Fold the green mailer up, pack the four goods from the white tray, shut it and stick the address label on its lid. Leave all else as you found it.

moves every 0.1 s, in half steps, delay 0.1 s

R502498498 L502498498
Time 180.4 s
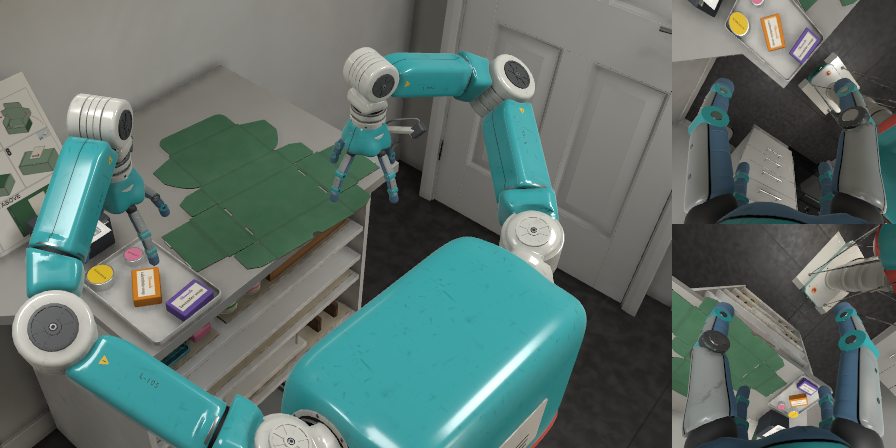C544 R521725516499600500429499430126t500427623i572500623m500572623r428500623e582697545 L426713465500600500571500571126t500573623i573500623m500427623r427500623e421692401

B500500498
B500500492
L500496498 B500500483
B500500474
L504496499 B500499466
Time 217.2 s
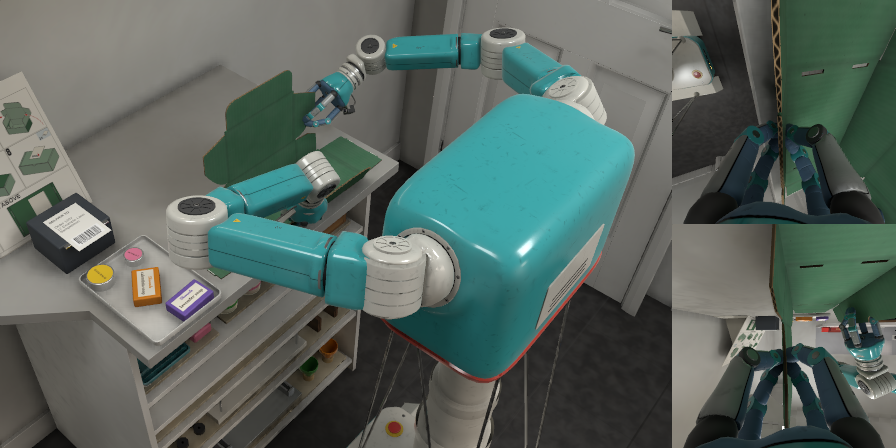C544 R493759603430540441521432429001t500494620i508500621m500508620r493500622e599725619 L491780542485591539401486495000t500507622i506500623m500493623r492500622e454714468

R470518526479532477500t500516489i478500484m499477483r526500480
R484512515489520487500t500503499i496500498m500495498r505500498
Rt500499500i501500500m500501500r499500500
Rt500498499i502500500m500503500r497500500
Rt500497499i503500500m500504500r497500499
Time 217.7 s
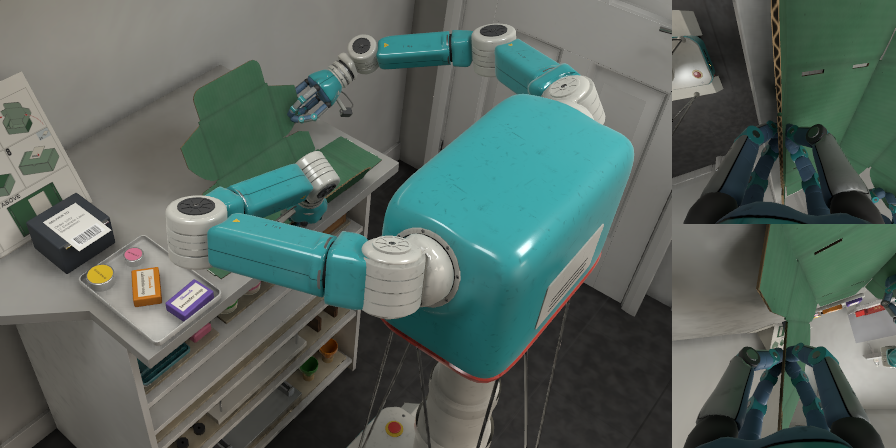C544 R486761609424543450494420440003t500492622i509500622m500509621r491500623e594723618 L491780542485591539401486495000t500507622i506500623m500493623r492500622e454714468

Rt500494500i507500501m500507501r492500500
Rt500482501i518500501m500519502r481500500
Rt500477501i520500501r480500500
Rt500485501i514500501r486500500
Rt500495501
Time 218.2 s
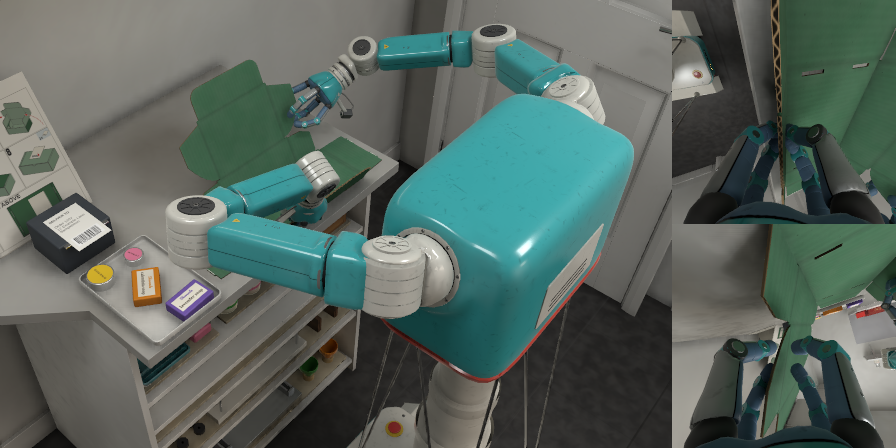C544 R486762609425543450494420440034t500476622i523500622m500523622r476500623e595723618 L491780542485591539401486495000t500507622i506500623m500493623r492500622e454714468

Rr499500501
hold
R508496510
R529492533
R548488552
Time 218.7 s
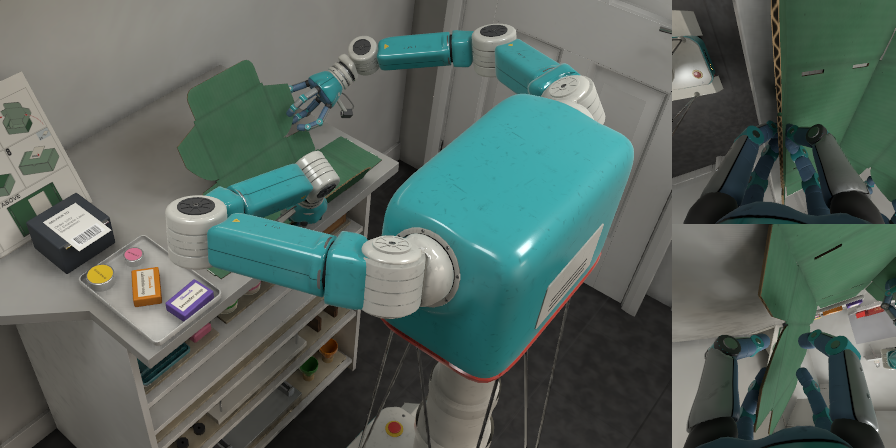C544 R487762610425543450494420440045t500471623i530500623m500529623r470500623e595723618 L491780542485591539401486495000t500507622i506500623m500493623r492500622e454714468

R555486557
R544488549
R522492528
R506496508
hold
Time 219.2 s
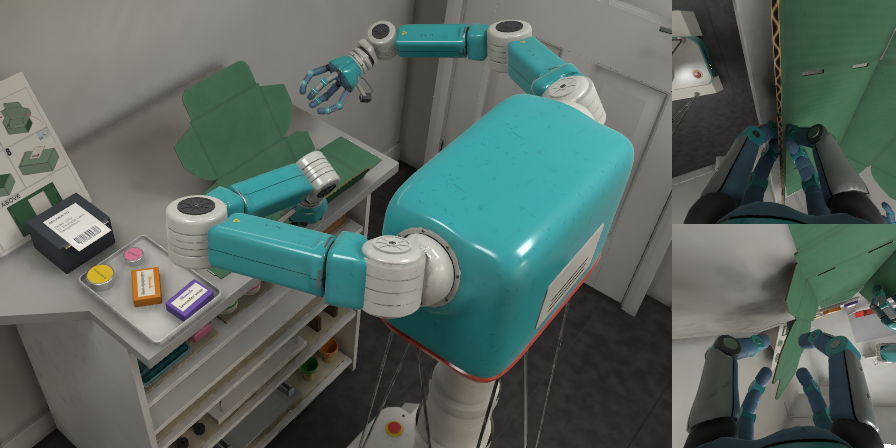C544 R498759622425543450494420440045t500471623i530500623m500529623r471500623e603722620 L491780542485591539401486495000t500507622i506500623m500493623r492500622e454714468

hold
R504508509513506480500t500493500i507500500m500507500r493500499
R510518519527512461500t500496500i504500500m500504500r496500499
R511520523533516454500t500488500i511500500m500512500r488500500
R513522523533518452500t500497500i503500500m500504500r496500500
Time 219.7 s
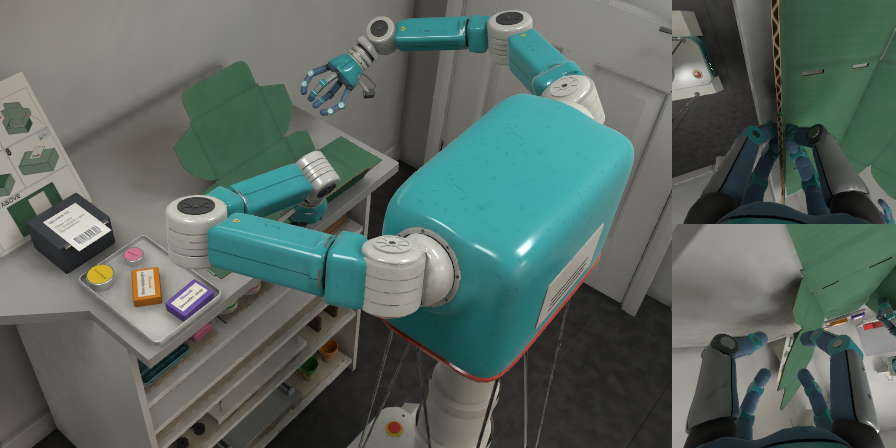C544 R499763625432562462476432431054t500466623i534500623m500534623r467500623e601710621 L491780542485591539401486495000t500507622i506500623m500493623r492500622e454714468

R511520523533516452500t500490500i510500500m500511500r489500500
R511520523533516452500t500497500i504500500m500504500r496500500
R511524523534518450500t500489500i512500500m500511500r489500500
R509524523533518452500t500497500i504500500m500503500r496500500
R501522515530516458500t500490500i511500500m500510500r489500500
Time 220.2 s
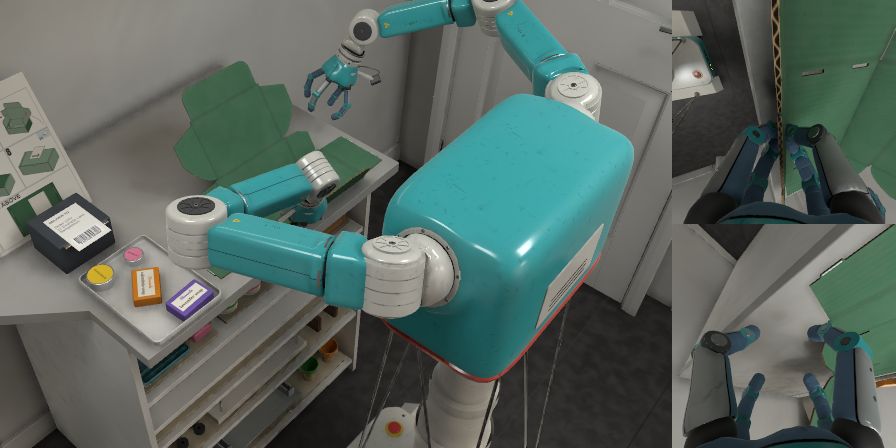C544 R503770631460591492445469423073t500457623i543500623m500543623r457500623e590696618 L491780542485591539401486495000t500507622i506500623m500493623r492500622e454714468

R491520502524512465500t500485500i516500500m500516500r484500500
R478518481515506479500t500481500i519500500m500519500r481500500
R472514463508502492500
R498510452
R528504447
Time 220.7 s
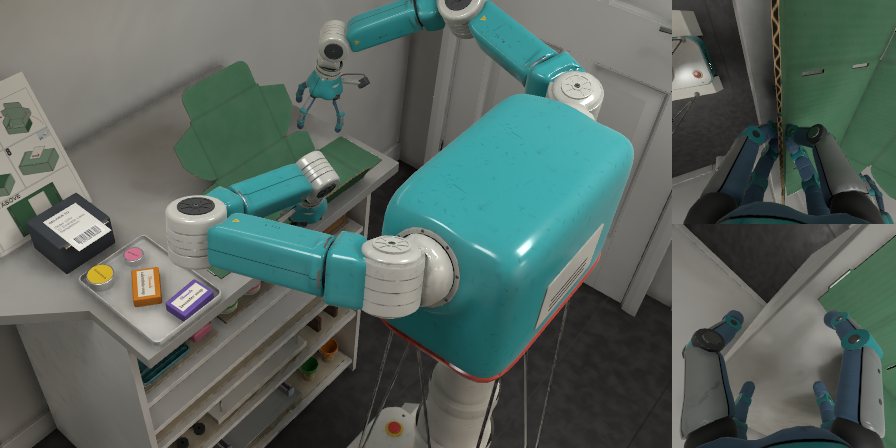C544 R500776628485598513434500425116t500435624i565500624m500564623r435500623e573693608 L491780542485591539401486496000t500507622i506500623m500493623r492500622e454714468

R547498445
R551502438
R529498435498500498500
R505498431497500497500t500501500
R496498446497500497500m500502500
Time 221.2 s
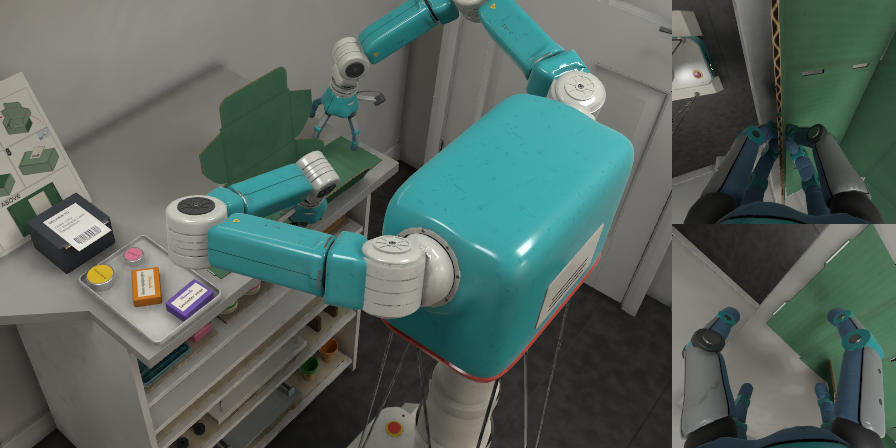C544 R509777614485598513433500426118t500434623i566500623m500565623r434500623e578685610 L491780542485591538401486495000t500507622i506500623m500493623r492500622e454714468

R501496469497500497500
R531496499497500495500
R565496521495500495500m500502499
R586498526494500492500
R596498511492500490500m500500499
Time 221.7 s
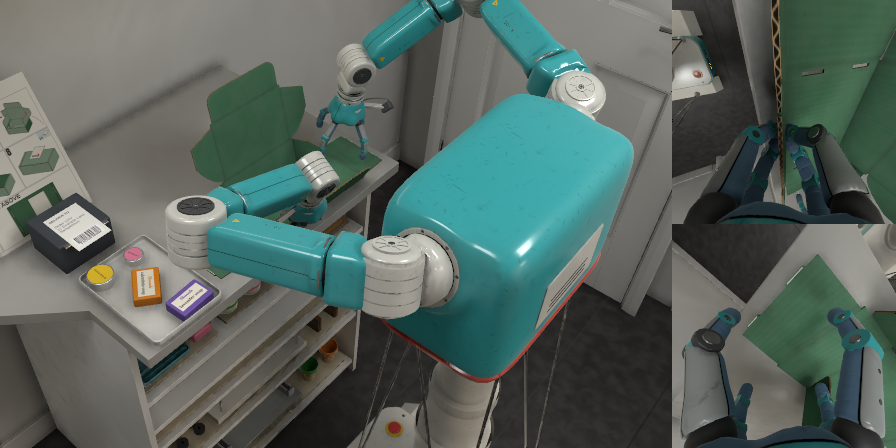C544 R516777608489599509433499426118t500435623i566500623m500566624r434500623e581682611 L491780542485591539401486496000t500507622i506500623m500493623r492500622e454714468

R593496480492500490500
R585496450492500492500m500499500e546474506
R582498435492500492500e533472499
R575496433492500492500e525478497
R537496435e501492496
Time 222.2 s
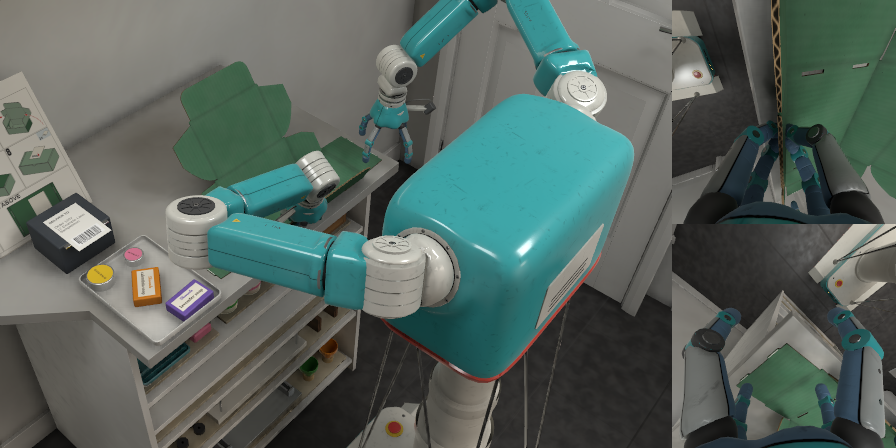C544 R541777601496600502433499426118t500435623i566500623m500566623r434500623e595676614 L491780542485591539401486495000t500507622i506500623m500493623r492500622e454714468

R494498443497500495500e469498491
R463498475
R445496508
R437498525
R433498526
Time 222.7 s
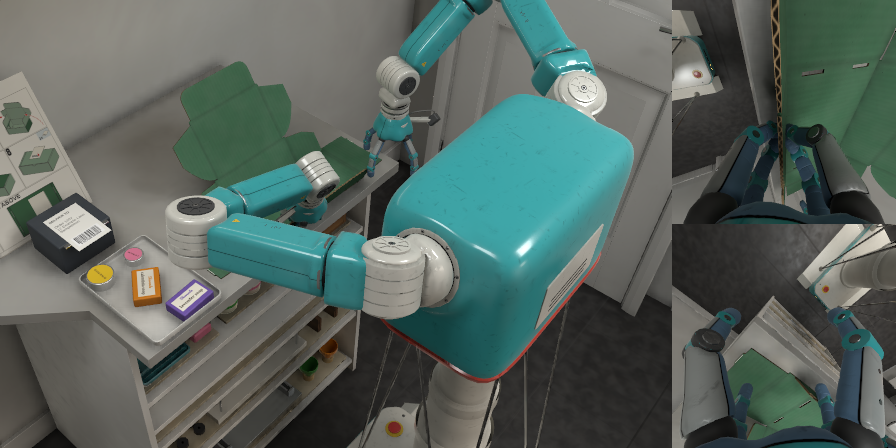C544 R539776591500600499433499426117t500435623i566500623m500565623r434500623e590676612 L491780542485591539401486496000t500507622i506500623m500493623r492500622e454714468

R431498507502500502500m500501500
R437498488
R464496494502502502500
R495496515503500503500t500499500i501500500m500503500r499500500
R511498533502488502500
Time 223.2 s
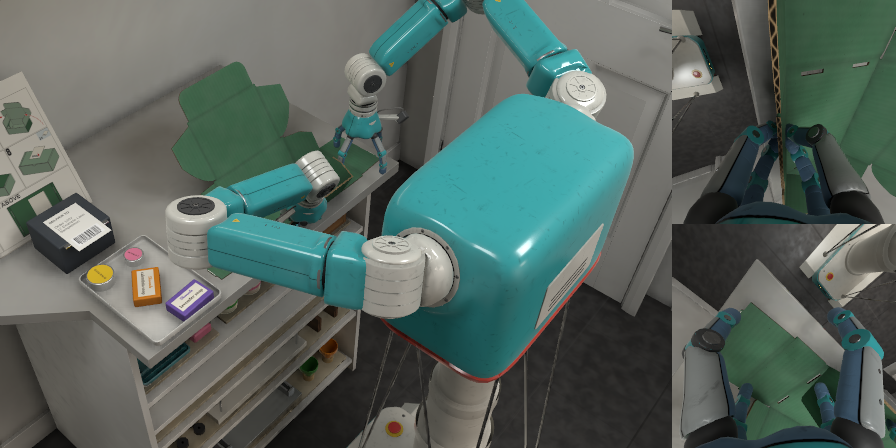C544 R523777593499600500433499426117t500435623i566500623m500565623r434500623e580680610 L491780542485591539401486495000t500506622i506500623m500493623r492500622e454714468

R512498538500476500500t500497500i503500500m500505500r497500500
R502500535500458500500m500504500
R494500534500444500500t500496500i503500500m500506499r497500500
R491500531498438498500i502500500m500502500r498500500
R488500526498438498500t500496500i503500500m500502500r497500500
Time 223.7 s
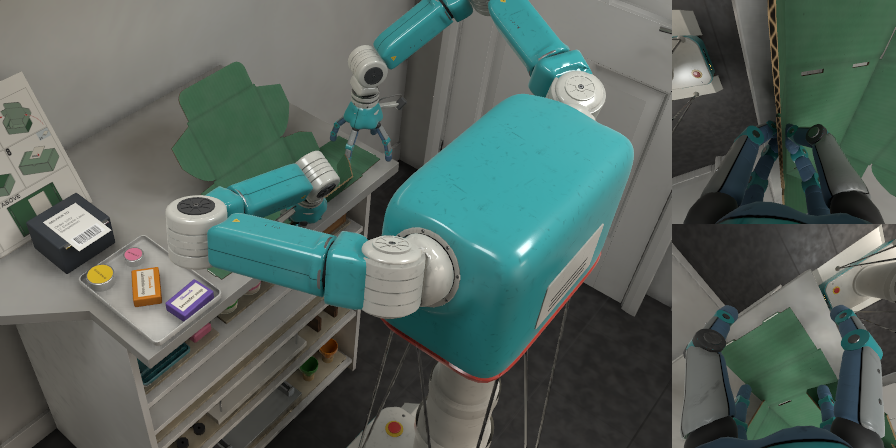C544 R524777603498600500463499407126t500430623i570500623m500572623r430500623e584685613 L491780542485591539401486495000t500506622i506500623m500493623r492500622e454714468

R483500519500444500500 Lt500473477i462499460
R481498510500452500500
R474498490500470500500
R465496472500486500500
R458496458
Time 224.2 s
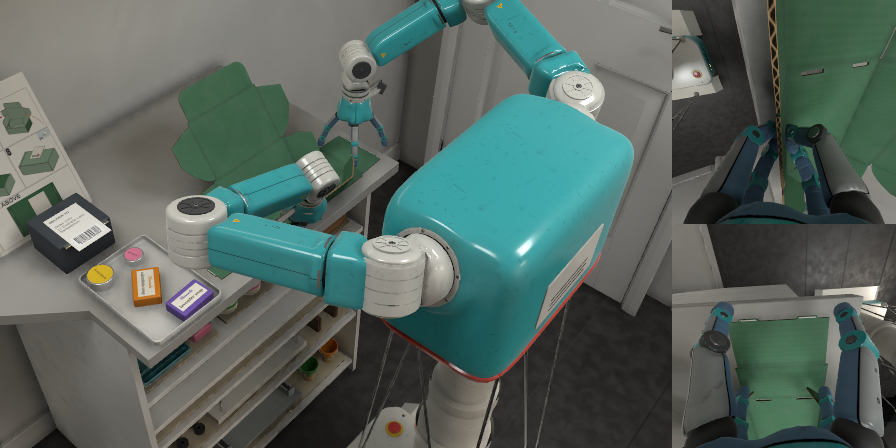C544 R520778605500600499503499400126t500427623i572500623m500573623r428500623e582688613 L491780542485591539401486495000t500506622i506500623m500493623r492500622e454714468

R456496451r499500500e453498473
R457496453
R459496456
R461498454r498500499
R468498462
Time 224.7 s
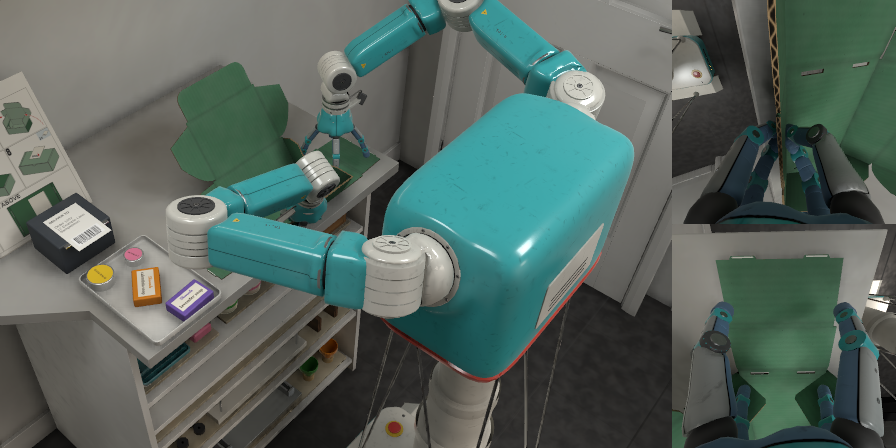C544 R508777594500600499505499400126t500427623i572500623m500571624r429500624e570689606 L491780542485591539401486495000t500506622i506500623m500493623r492500622e454714468

R498496498m500503499r497500499
R533496536r497500499
R551498555m500503499r497500499
R550500552m500502499
R530498531m500500499r501500500
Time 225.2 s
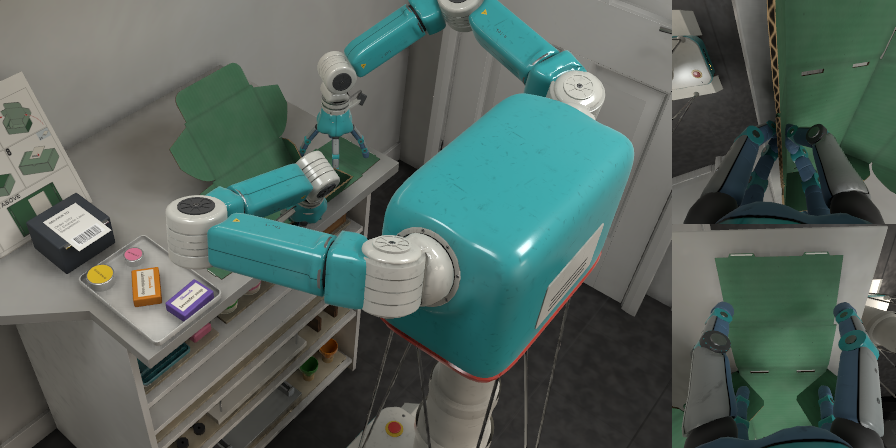C544 R511777596499600499505499400126t500427623i572500623m500573623r426500623e573689608 L491780542485591539401486495000t500506622i506500623m500493623r492500622e454714468

R510498510m500499500
hold
hold
hold
hold
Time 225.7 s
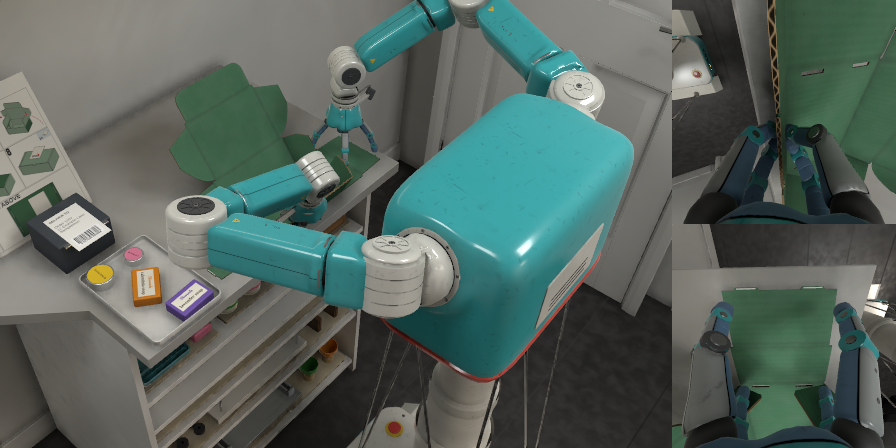C544 R514777600499600499505499400126t500427623i572500623m500573623r428500623e577688610 L491780542485591539401486495000t500506622i506500623m500493623r492500622e454714468

R517480516482500514500t500505500i495500500m500495500r505500500
R532462530464500531500t500510500i491500500m500490500r509500500
R541456538459500538500t500511500i489500500m500488500r512500500
R539458537459500538500t500510500i490500500m500489500r511500500 L500504498
R537464537459502536500t500507500i490500500m500489500r511500500 L500486498503500495500
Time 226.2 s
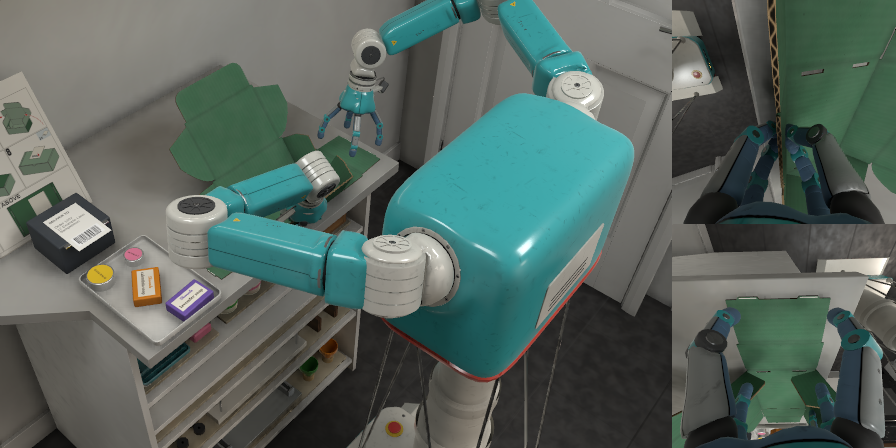C544 R520771605482596479507480402114t500436624i564500624m500563623r436500624e595690618 L491780542485591538401486495000t500506622i506500623m500493623r492500622e454714468

R539474537461502534500t500506500i489500500m500489500r511500500 L500466498508500490500
R532504530474500525500t500505500i490500500m500489500r511500500 L500450498513502487500t500473478i462499460r536499463
R519534517487500513500t500506500i490500500m500496500r509500500 L501452496513502489500
R491532488t500507500i496500500m500495500r504500500 L498470498508500492500
R467514464500500502500t500508500i496500500m500496500r503500500
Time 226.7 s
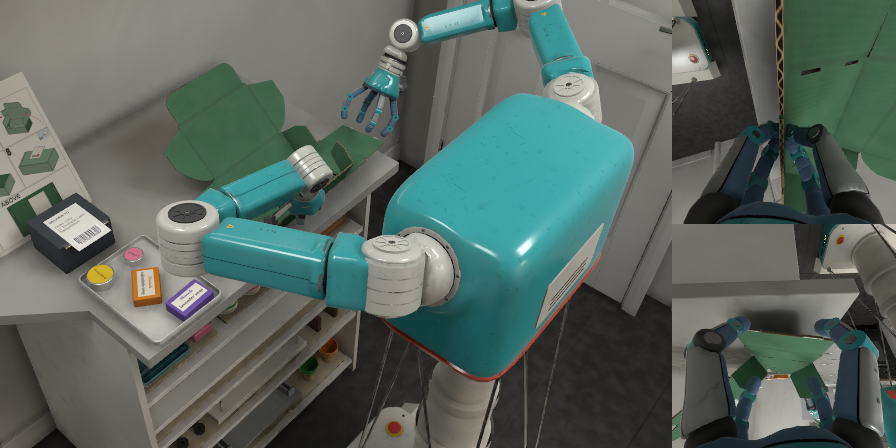C544 R527770613459579454514456411089t500446624i549500624m500549623r452500623e615702623 L491772542492589546400494495000t500507622i506500623m500493623r492500622e451712461

R459504454t500499500i495500500m500494500r505500500
R463502455t500511499i478500496m500478497r523500496 L502500498e501492504
R476496470t500503499i493500499m500493499r507500499 L502516498495500505500e506498518
R491492488t500515497i481500495m500480495r519500495 L502534500490500510500
R497492495t500499500i511500501m500511501r488500501 L504544501487500511500
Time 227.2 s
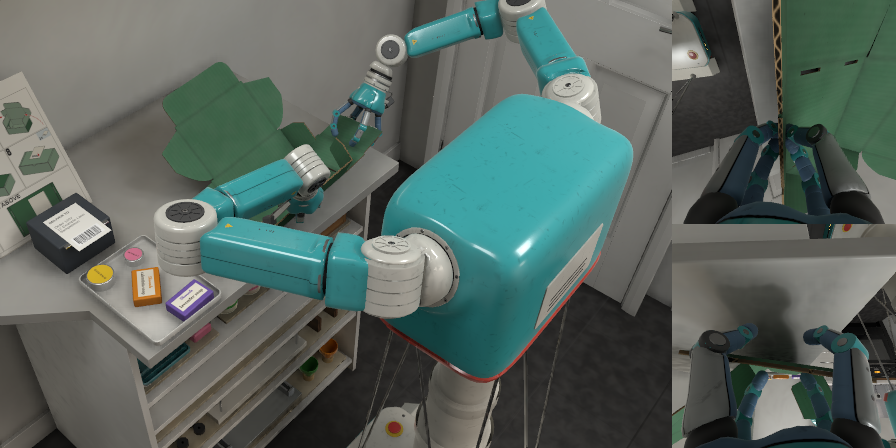C544 R518772603458578454515456411064t500457623i534500622m500534622r467500622e607703622 L491774542491589544400493495000t500507622i506500623m500493623r492500622e452712464

R497488493i513500501 L502544500487500511500
R487470483i518500502 L502526498492502508500
R476452470i512500500 Lt500472476i462500461r536500464
R466448461t500499500i503500500m500502500e471466493
R462450461i498500500
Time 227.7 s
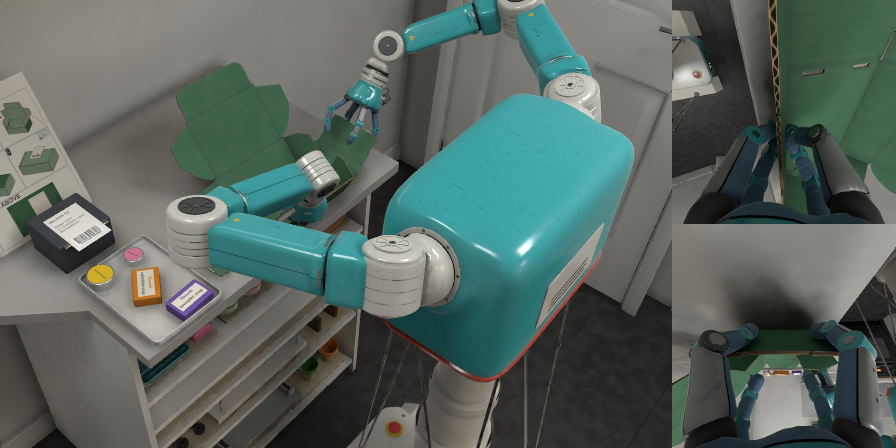C544 R515767600458578454515456411076t500455623i547500623m500544623r456500623e605700622 L491780542485591539401486496000t500506622i506500623m500493623r492500622e454714468

R462454459
R461462456t500501500
R457470453i498500500
R456476451i497500500
R454486451
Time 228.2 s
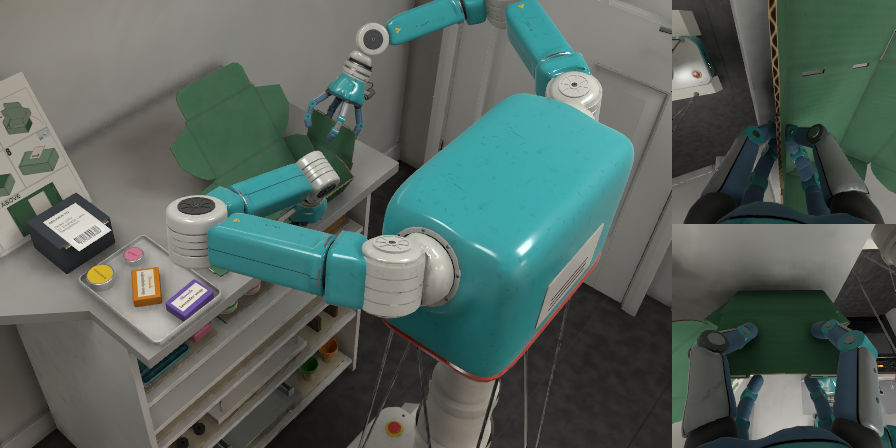C544 R505756588458578454515456411077t500454623i547500623m500544623r455500623e595693619 L491780542485591539401486496000t500506622i506500623m500493623r492500622e454714468

R455494453500500500500t500502500
R472496469t500501500i497500500
R491496488
Ri496500500
hold
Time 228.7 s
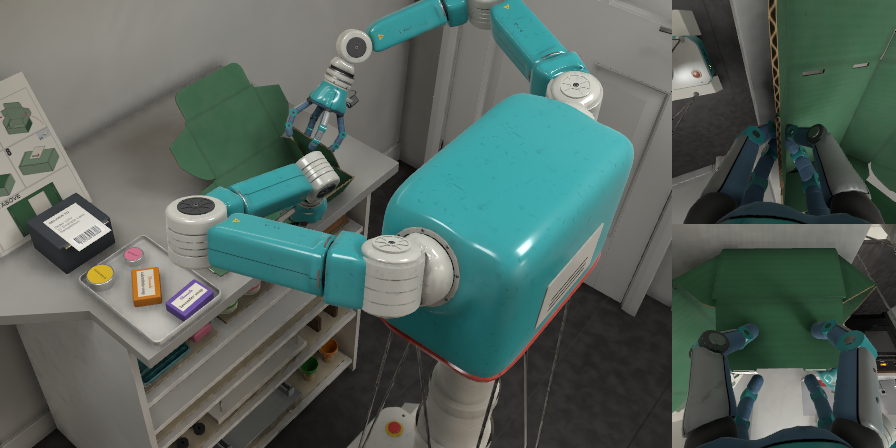C544 R496755579459578454515456411076t500455623i546500623m500544623r455500623e586692615 L491780542485591539401486496000t500506622i506500623m500493623r492500622e454714468

R502494502503500497500 L498508498497500497500
R513476515518500484500i496500500 L496506499490500492500
R523456526536500469500 L491504504483500486500
R513440513544500461500 L488504506482500481500
R500444490542500460500t500496500i502500500m500504500r496500500 L488504506482500481500
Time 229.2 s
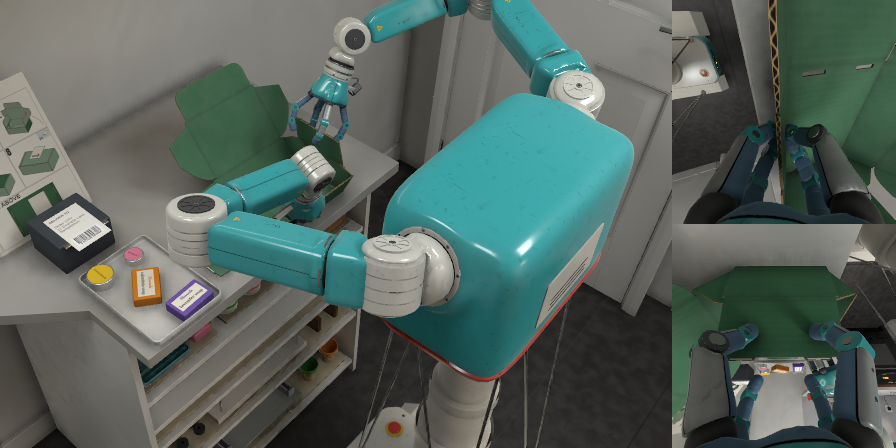C544 R499751582468588465511467406076t500455623i544500623m500544623r455500623e584683612 L490780543490594534400491496000t500506622i506500623m500493623r492500622e454713468

R503488462534500469500t500493500i507500500m500507500r493500500 L488502508482500481500
R511536441526500477500t500497500i505500500m500504500r497500500 L488502508483500484500
R519562433521500480500t500491500i512500500m500510500r491500500 L493502505488500489500
R517568434518500484500t500497500i505500500m500504500r497500500
R513572452512500491500t500491500i510500500m500509500r490500500 L498504500
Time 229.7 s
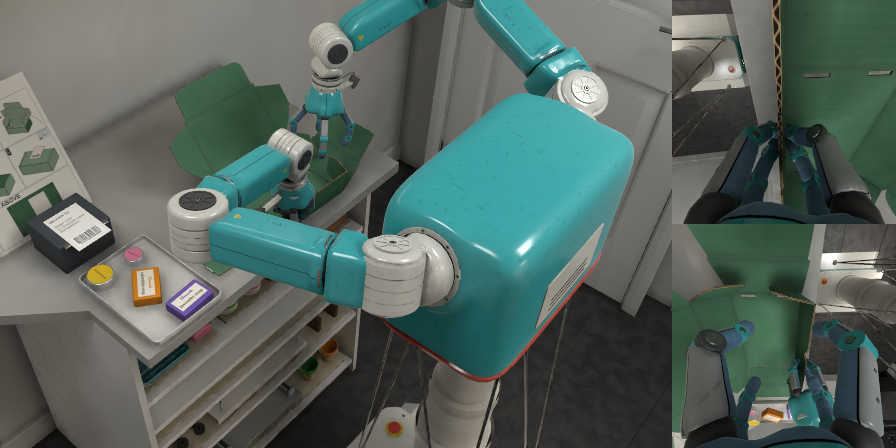C544 R502755570496600495505495400091t500448623i552500623m500552623r448500623e565672594 L489779544505598520400506497000t500506622i506500623m500493623r492500622e455713470

R511576472508500494500t500494500i507500500r493500500
R505578485
R501574494
R498564502
R495550505
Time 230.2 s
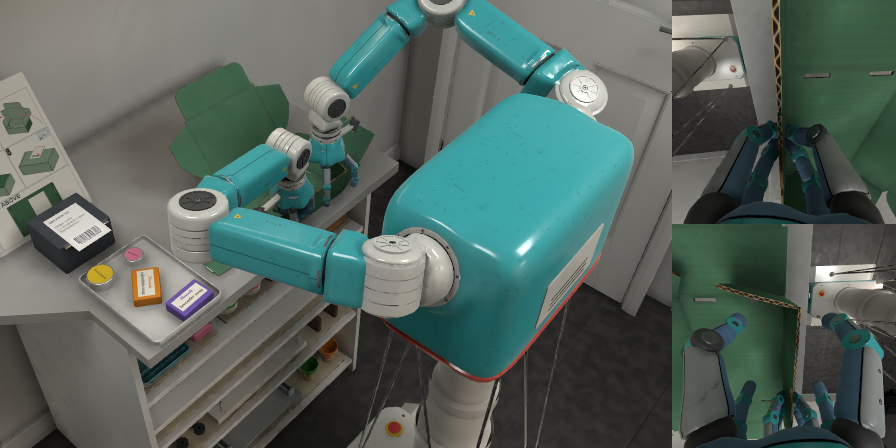C544 R504774564500600500505500400105t500441623i559500623m500559623r441500623e558680591 L489779544505598520400506497000t500506622i506500623m500493623r492500622e455713470

R487532511
R482518516i499500500r501500500
R484512517
R488512509t500502500i497500500m500498500r503500500
R492516506t500506500i494500501m500494501r507500501
